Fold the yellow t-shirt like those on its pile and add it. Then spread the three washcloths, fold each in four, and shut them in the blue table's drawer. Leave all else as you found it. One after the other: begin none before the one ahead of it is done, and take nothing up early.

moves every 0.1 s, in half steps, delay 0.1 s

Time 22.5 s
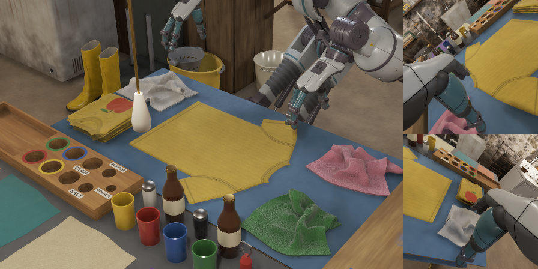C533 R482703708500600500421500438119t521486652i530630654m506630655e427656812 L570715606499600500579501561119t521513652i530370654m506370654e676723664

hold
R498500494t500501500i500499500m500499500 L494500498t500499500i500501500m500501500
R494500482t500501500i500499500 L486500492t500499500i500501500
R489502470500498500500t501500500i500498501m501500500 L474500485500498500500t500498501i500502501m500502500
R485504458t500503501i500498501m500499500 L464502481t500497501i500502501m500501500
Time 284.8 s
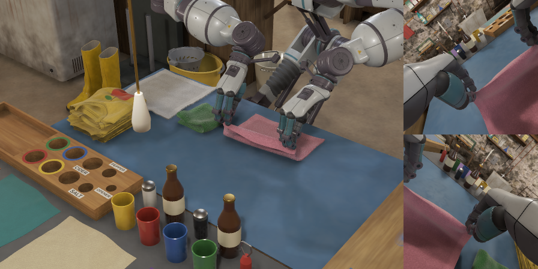C533 R514728621486598485450480416000t521556650i530568654m506568653e464674744 L556726587487598484571520567000t522449651i531431654m506434652e683652659

R512490514496500504500 L514490514498500504500
L506496506
R500500500 L502500502500500500500
L500502500
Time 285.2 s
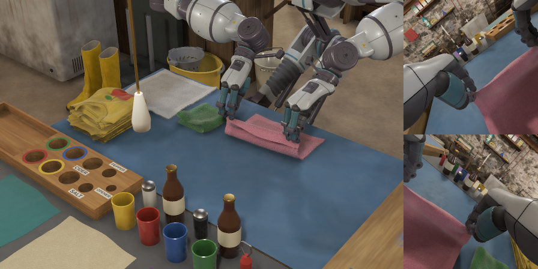C533 R516726624484597482450476417000t522556650i530568654m506568653e463673745 L558724590485597483571523567000t522449651i531431654m506434653e685646663

R500500500
hold
hold
R504498506500500502500 L504498504498500500500
R512494514498500504500e500488500 L510494512496500502500
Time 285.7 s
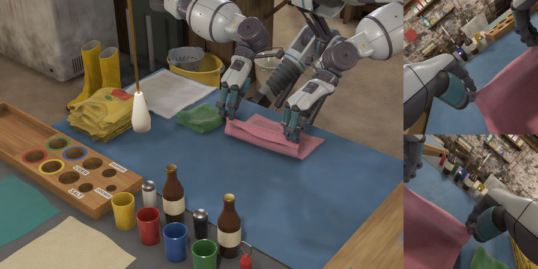C533 R517726624484597482450476417000t522556650i530568654m506568653e463672745 L559724590485597482571523567000t522449651i531431654m506434653e686645664

R520492522494500506500e496500504 L520490522494502506500
R527490533492500506500e494526506 L525488533492502508500
R533496539492500508500e494532506 L531494539490500508500
R535502541492500510500e498518502 L535500543490500508500
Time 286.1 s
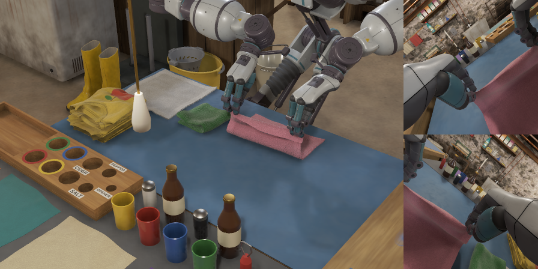C533 R522724630480595477451469418000t521556650i530568654m506568653e462676746 L564722596480595476570531565000t522449651i531431654m506434653e692642671

R537508541490500510500e500520500 L537506543490502510500
R537512543490500510500e502542500 L537512543490502510500
R535522541492500510500e504560500 L533520541492500510500
R531528537492500510500e508568500 L531526537492500510500t502480492
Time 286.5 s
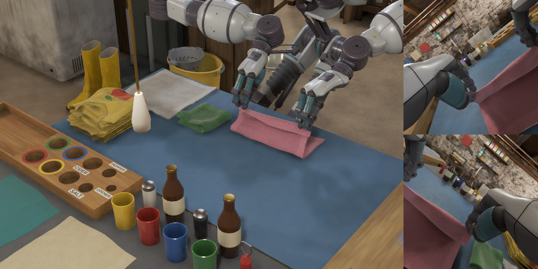C533 R529726639473591469454460421000t521556650i530568654m506568653e462684746 L571724605473591469568541561000t522449651i531431654m506434653e702647682

R529538535490500510500e510574502 L529534535490500510500
R527544531490500512500e514578502 L527540531488500510500e537556537
R521546524490500512500e516578504 L521544526490500510500i498517494
R516546518492500510500e516576508 L516546520492500508500
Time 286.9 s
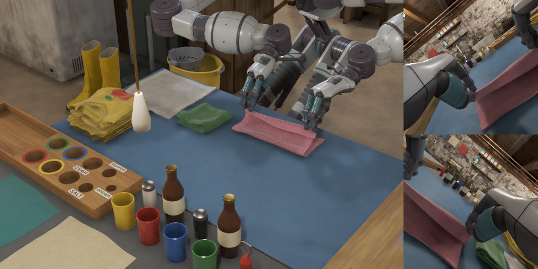C533 R534734646467586461458450424000t521556650i530568654m506568653e464700747 L577732612467586461564551558000t522449651i531431654m506434653e710660690

R510542514494502508500e514566510 L510540512492500506500
R506534508494502506500e512550508 L508532508494500506500t503479492i499517493m501506498
R504522504496500504500e506530506 L504520504
R502510502e502514504 L502510502
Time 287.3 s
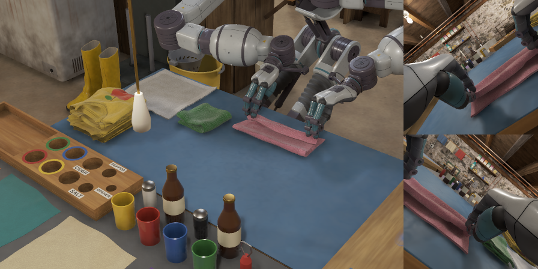C533 R536740648463583458459445427000t522557650i530568654m506568653e466710749 L578739614463583457562556555000t521449651i529431655m506435653e713670694

R500502502500500502500 L500502500t503478491i500518492
hold
hold
L500500500498500500500m500506497
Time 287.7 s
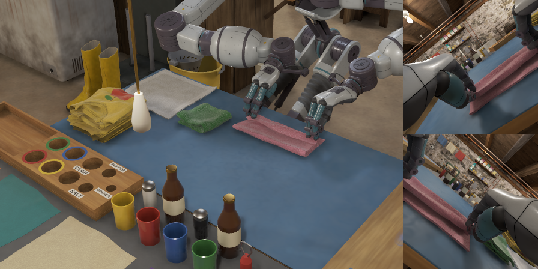C533 R536741648462582458460444427000t521557649i530568654m506564651e466712749 L578739614463583458562556555000t521449652i530432655m506435653e714671694

Rt503511496i500488495m500499500 Lt502483493i499515494m500504498
Rt501500500i500495498m500503501 Lt501494498i500506498m500499500
Rt500490503i500502500m500506503 Lt500504501i500499500m500495501
Rt500488504i499503501m500506503 Lt500506502i500498500m500495502
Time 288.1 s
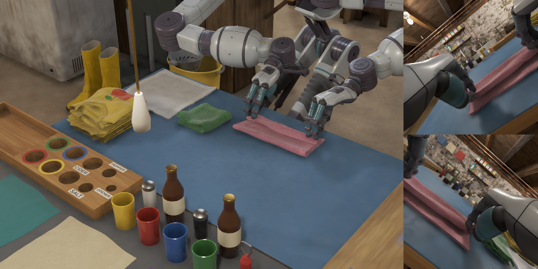C533 R536741648462582458460444427000t521554650i530568654m506567652e466711749 L578739614463582457562556555000t521450652i530431655m506432654e714671694

Rt500490503 Lt500507502i500498500m500496501
Rm500502500
Rt500496500i500503500m500503500 Lt500504500i500496500m500497500
Rm500503500 Li500497500
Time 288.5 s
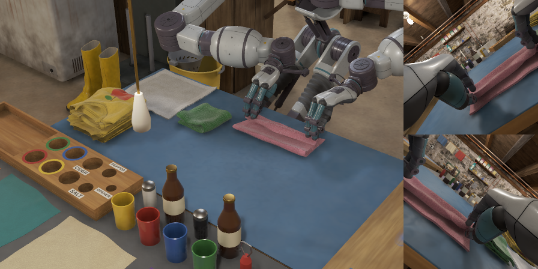C533 R536741648462582458460444427007t521544653i529572655m506571654e466712749 L578739614463582457562556555008t521456654i530429655m506428655e714671694

hold
hold
R500498498t500497500i500503500m500503500e500508502 L500498500t500503500i500497500m500497500
R500496498t500499500i500501500m500501500e504520506 L500496500t500501500i500499500m500499500
R500494502t500496500i500503500m500504500e506524506 L500494500t500503500i500497500m500496500
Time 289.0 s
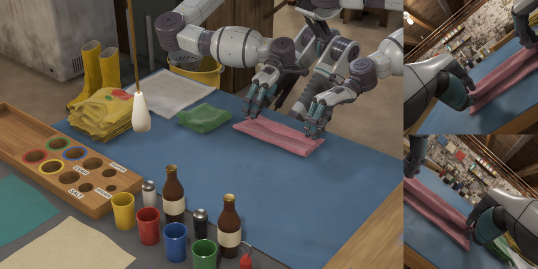C533 R536740648462582458460444427013t521541653i530575655m506575654e467714750 L578739614463582457562556555014t521459653i530425655m506425655e714671694

R502492504t501496500i500504500m500504500e504522506 L502490502t500504500i500496500m500496500
R504488504e504514502 L504486504
R504484504e502500498 L506484504
R502478502504500494500t500499500e500494498 L504480502506500494500
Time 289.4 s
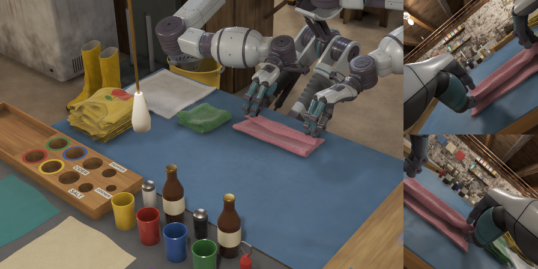C533 R536738649463583458460444427021t522537653i530579655m506579654e468716750 L578737614463582457562556555021t521463653i530421655m506421655e714669696

R498472498512500486500e500494498 L500474498512500488500e482426482
R494470494516500484500t500501500i500499500e498486496 L494472496516500484500t501498500i500501500m500501500e475416475
R492472490516500484500t500506499i500497499m500498499e494472492 L490474492518500484500t501494499i500503499m500502499e469418471
R492474488516500484500t500501500i500499500m500499500e492460490 L488476490518500484500t501499500i500501500m500501500e463418469
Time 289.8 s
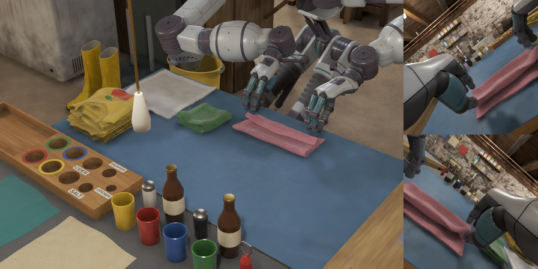C533 R536733648470589465456455423021t522537653i530579655m506579654e467713749 L579731614470589465566545560021t521462653i530421655m506421655e709652691

R490478484518500484500t500506499i500496499m500498500e492458490 L486480488516500484500t501495499i500503499m500502499e457424467
R486482480518500482500t500499500i500500501m500500501e490456492 L482484486516500484500t500501500i500499500m500501500e453432463
R484486478516500482500e490456494 L478488484518500484500t499500500i500500501m499500500e451444461
R488490484510500488500t501507498i500495499m500497499e492470496 L484492488512500490500t500493498i500505499m500502499
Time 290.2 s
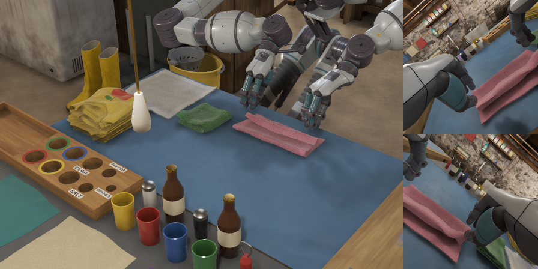C533 R534729645481596478451471418016t522541653i530577655m506578655e465703747 L576727612481596477571529564016t522459653i530423654m506423654e700637683

Rt500498501i500498500m500499500 L492496496506500496500t501484495i500511497m500505498
R500498500t500499500i500498499 Lt500501501i500501500m500501501
Rt500505499i500495499m500497499 Lt500501500i500501500m500500501
Rt500500501i500501500m500499500 Lt499510503i500495502m500498501
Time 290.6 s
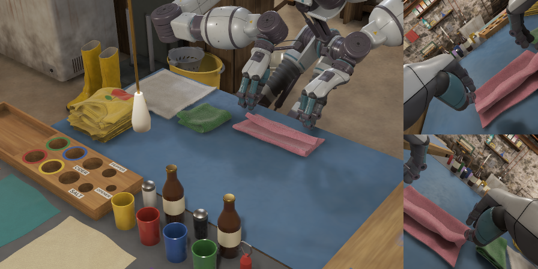C533 R533728644484597481450476417014t522541653i530574654m506577655e465702747 L574727611484597482572524566005t522452651i530428653m506425654e698635681

hold
Rt499496501
R498502500
hold
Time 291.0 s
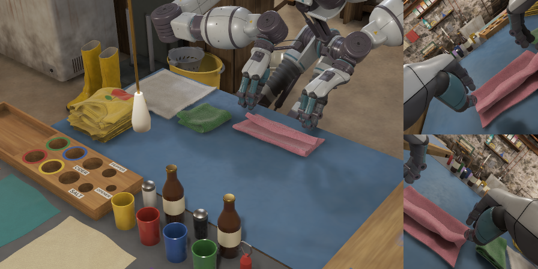C533 R533728644484597481450476417013t521541653i530575654m506575654e465702747 L574727611484597482572524566014t521459653i530425655m506424654e698635681

hold
hold
R496502488506500496500t500501500e502492496 L494502490504500494500t500499500m500499500
R491504476512500490500t500505499i500497499m500498499e502478492 L484504480510498490500t501495499i500503499m500501500
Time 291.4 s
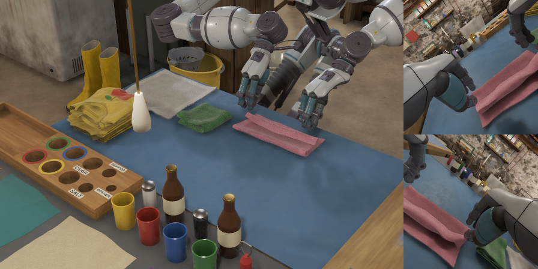C533 R533729643485597483450478416014t521541653i530575654m506575654e465701747 L574727610485597483572522566014t521459653i530425655m506424654e696634680

R485508468516500484500t500501500i500499500m500499500e500464490 L475510473516498484500t500499500i500501500
R481514464520500480500t500503500i500497500m500496500e498462492 L473518471520500482500t500497500i500503500m500504500
R483518468520498480500t501505499i500498500m500499500e500460490 L477522475520500482500t500499500i500501500m501500500
R489522474518498482500t500500501i500500501e500462492 L482524482518500482500t501491498i500505498m500502499
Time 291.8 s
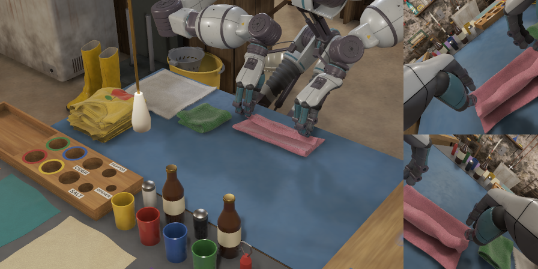C533 R530732636497600498449496414007t522545653i530572654m506572654e466693744 L569730605497600497573504568009t521456653i530428654m506427654e685632669

R494530484512500488500t500498500i500501500e500466494 L488532488512500488500t500499500i500501500m500502500
R496538488506500494500t500504499i500496499m500498500e500474496 L492538492506500494500t500497499i500502500m500502500
R496540494504500496500t500501500i500498500m500500501e500494498 L496538496502500496500t501490497i500507498m500504499
R498534496t500502500i500499500m500501500e502506498 L496532498t500502501i500500501m500501500
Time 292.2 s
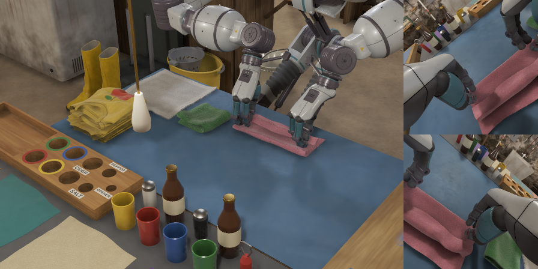C533 R529739634503600505449506414004t522547652i530570654m506572654e466688743 L567738604504600503573495568000t522450651i530432653m506429654e682639663

R498520500t500507498i500495499m500498499e502510500 L498520498500500498500t500499500i500501500m500501500
Rt500499500i501500500m500498500 Lt499506502i500497501m500499501
Ri500501501
Ri500503501 Lm500499501
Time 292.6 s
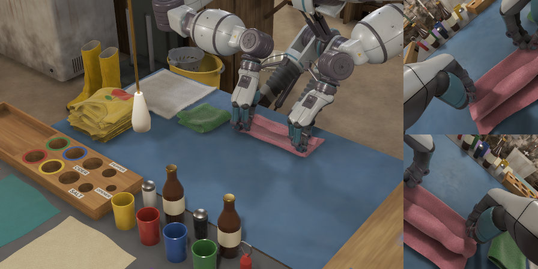C533 R529742634503600505449506414002t522547652i530570654m506571654e466690743 L567740603505600504573494568003t521453653i530430654m506430654e681641661

hold
Ri500501500 Lm500499501
R500502500 L500502500
R500504500
R500504500 L500504500
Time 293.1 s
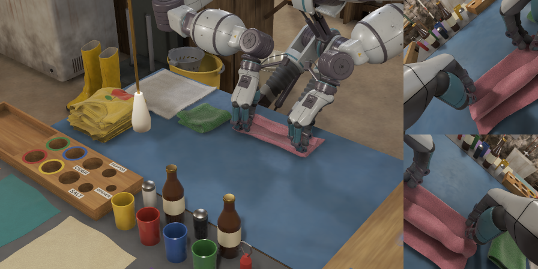C533 R529742634503600505449506414005t522546653i530571655m506571654e466690743 L567740603505600503573494568005t521455653i530430654m506429654e681641661

R500504500 L500506500
R500506500
Lm499499501
hold
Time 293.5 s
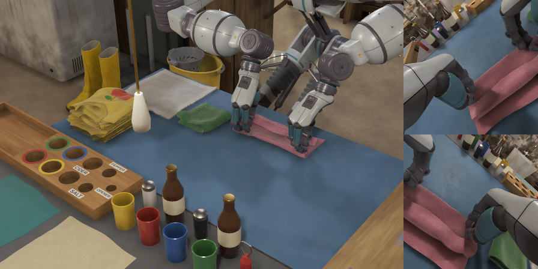C533 R529743634503600505449506414005t522546653i530571655m506571654e466690743 L567741604505600503573494568004t521454653i530430654m506430654e681641661

R500504500 L500504500m499498501
Ri500499500
Li500499500
Rt500499501m500501500
Lm501497500
Li500499501m501497501
Rt500497500i500503499m500503500 Lt500504500i500496501m501495501
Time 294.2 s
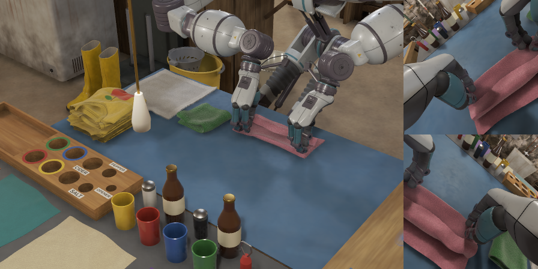C533 R529743634503600505449506414005t521545653i530571655m506571654e466690743 L567741604505600503573494568005t521454653i530429654m506429654e681641661

R502504502502502500500t500496500m500504500 L502504500502500502500m500495501
R504504504t500496500i500504500 L504504502t501506500i500494500m500494500
R504504506t500494500i500505500m500506501 L506504502t501506500i500494500m500493500
R502504506t500494500i500505500m500506501 L506504504t501506500i500494500m500493501
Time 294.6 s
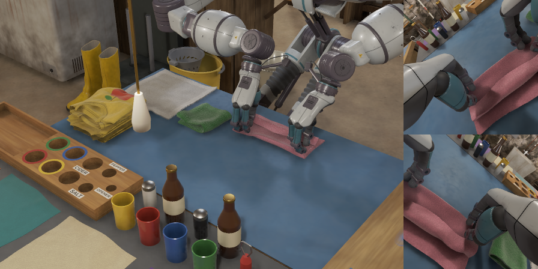C533 R530743635503600506448506415013t521542653i530575654m506575654e466690743 L568741604504600504573494568015t522460653i530425654m506424654e682640662

R502504504t500492500i500506500m500507501 L506502504t500507500i500493500m500492501
R504504504i500505501m499506501 L504504502t500507500i500492500m499492501
R504504506t500493500i500507501m499508501 L504506502t500506500i500492500m499492501
R502504506t500493500i500507500m500508500 L504504504i500492501m499492501
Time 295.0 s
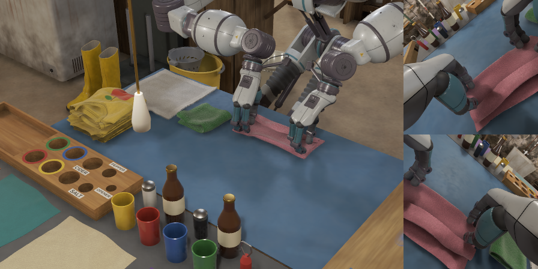C533 R530743636503600505448506415027t521534653i530581654m505581654e466691743 L569741605504600504573495568029t522467653i530418654m506417654e682639663

R502504504500500500500t500493500i500507500m500508500 L504504504t500503501i500493501m500492501
R502506504t500494500i500507500m500507500 L504506504t500504501i500492501m500491501
R504506504t500498500i500507500m500507500 L504506504t500502500
R504504504t500497500i500508500m500508500 L506506504t500504500i500492500m500492501
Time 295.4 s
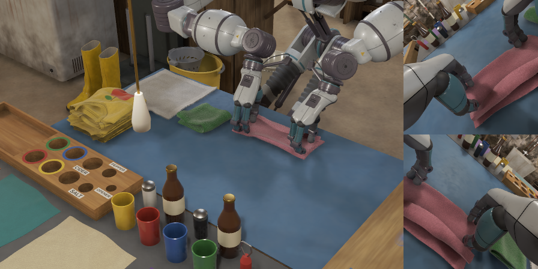C533 R531743637503600505448506415040t521528653i530588654m506588654e466691744 L570741606504600504573495568040t522470653i530411655m506410654e682638664

R502504504m500507501 L506506502t500504500i500494500
R502506504t500495500i500508501m500508501 L504506502t500506500i500494500m500494500
R504506504 L504506502t500506500i500495500m500495500
R504506504500500500500t501493501i500507501m500507501 L504506504t500505500i500494500m499493500
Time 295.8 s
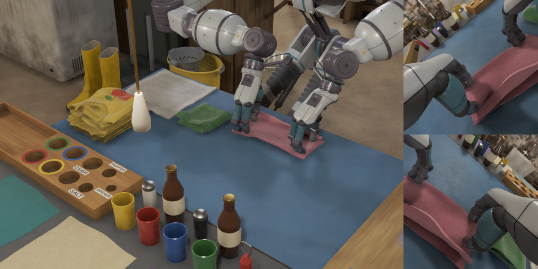C533 R532743638503600505448506415050t521524653i530595654m506595654e465691744 L571741607504600504573495568050t522476653i530405654m506405654e683636665

R502506504t501494500 L504506504500500500500
R502506504t501492500i501507500m500507501 L504506502t500504500i500494500m500493500
R502506504 L504506502t500503500
R504506504500500500500t500493500i500507500m500507501 L504506504502500500500t500505500i501494500m500494501
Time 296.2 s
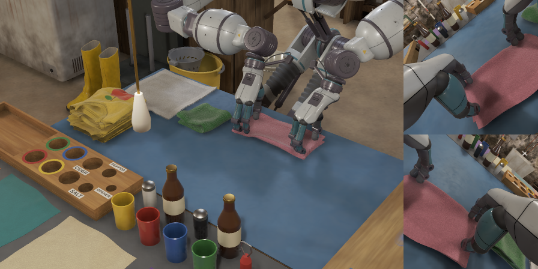C533 R532743639502600504448505415064t522516653i530601655m506600654e465691744 L572741608503600503573496568059t521480653i530400654m506400654e683635665

R504506504t500498500 L504506504
R504506504t500498500i500506499m500507500 L504504504500500500500t500505500i501494500m500494501
R502506504 L504506504
R502506504t500497500i500506499m501507500 L504506504t500504500i500495500m500495500
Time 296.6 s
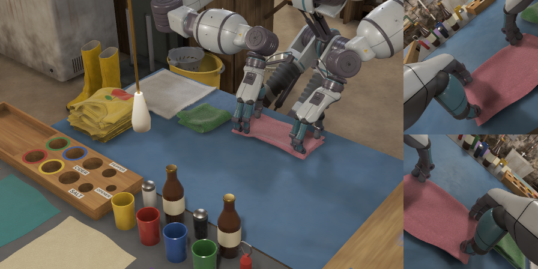C533 R533743640502600504448504415072t522514653i530606654m506606654e465692745 L573741609503600502573496568069t521485653i530395654m506395654e684634667

R502506504i500504500 L504506504502500500500t500504500i500495500m500495500
R502506504500500500500t499495500i500505500m501506500 L504506504t500505500i500495500m500495500
R502506504t499495500m500505500 L504506504t500505500i500495500m500495500
R502506504t500494500i500504500m500505500 L504506504t500504500i500495500m500495501
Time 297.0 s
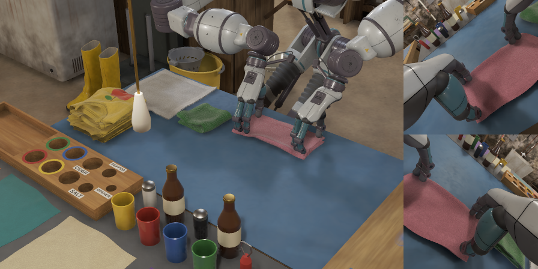C533 R534743641502600503448503414080t521510653i530611654m506611654e464692745 L574741610502600503573497568079t521490653i530391654m506390654e684633668

R504506504t500494500i500504501m500505501 L504506504t500504500i500495500m500495501
R504506504t500493500i500504501m500505501 L504506504500500500500t500504500i500495500m500495501
R502506504t500494500i500504501m500505501 L504506504t500505500i500495500m500494500
R502506504t500498500i500502500 L504506502
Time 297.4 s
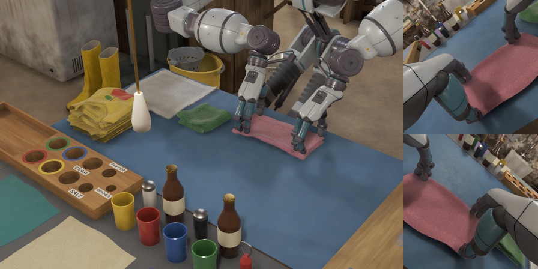C533 R534743642502600503448503415091t521503653i530614655m506614655e464692745 L574741610502600502573498568087t521494653i530386655m506386655e684632668

Rt500502500i500502500 Lm500497500
Rt500510501i500495501m500497500 Lt500499500
Rt501519501i500488501m500492500 Lt501493500i500504500m500502500
Rt501525499i500483500m500490499 Lt501487500i500508501m500505500
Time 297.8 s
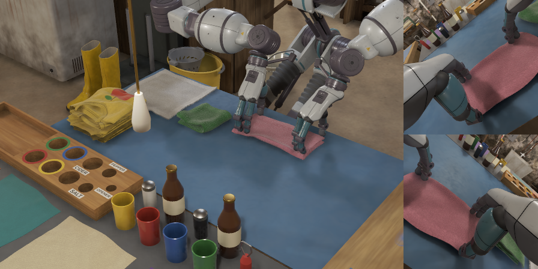C533 R535743643501600503448503415082t521511654i530612656m506614655e464692745 L575741611502600502573498568090t521494653i530385655m506384654e685631669

Rt501518499 Lt501484500i500511501m500506500
Rt500509498i500490499m500492499 Lt500490500m500506500
Rt500503499i500492499m500490500 Lt500496500i500507500m500506500
Rt500500499 Lm500505500
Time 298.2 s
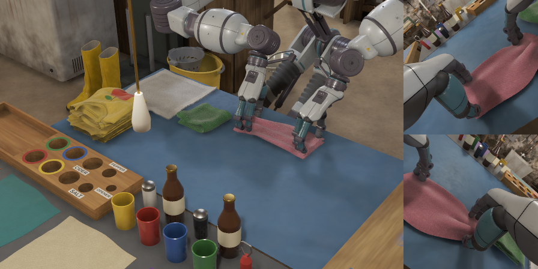C533 R535743643502600503448503414052t522528652i530599655m506603653e464692745 L575741610501600502573498568068t522481653i530393655m506391654e685631669

Rt500498501m500494501 Lt500502499
Rm500496501 Lt499502500m500503501
hold
Rt499499500 Lt500501500
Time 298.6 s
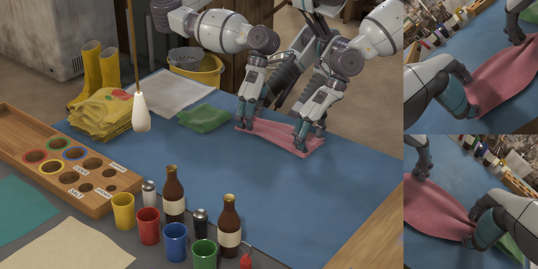C533 R535743643502600503448503414049t522526653i530596654m506596654e464692745 L575741610501600502573498568068t521483653i530395655m506394655e685631669

R500506500m500498500 Lt500501500m500502500
hold
Rt500499500 Lt500501500i500501500
Lt500501500
hold
Rt500499500 Lt500501500
Lt500502500
Rt500497500i500500501m499500500 Lt500503500i500500499
Rt500495500i500501500m499501500 Lt500504500
Rt500495500m500502500 Lt500504500
hold
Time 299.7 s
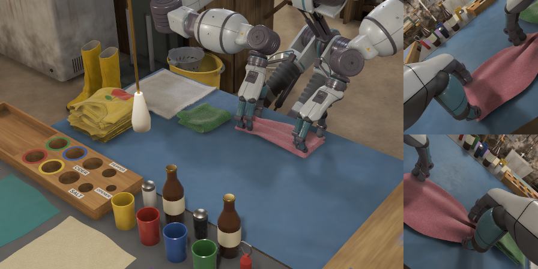C533 R535743643502600503448503414054t521522653i530596655m506596654e464692745 L575741610501600502573498568072t521487653i530395654m506394655e685631669

Rt500499500 Lt500501500
Rt500497500i500503500m500504501 Lt500502500i500499501m499500500
Ri500504500m500505501
Li499499501
Rt501500500i499502501
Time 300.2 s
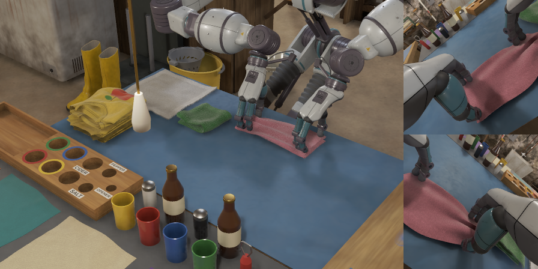C533 R535743643502600503448504414061t521517653i530599654m506598654e464692745 L575741611501600502573498568075t521490653i530394655m506394654e685631669

Rt500497500i499505501m499506501 Lt500502500i500497500m500499500
Rm499507501
Ri500505500 Li500497499m500499500
Rt500499500i500503500 Li500497499m500499500
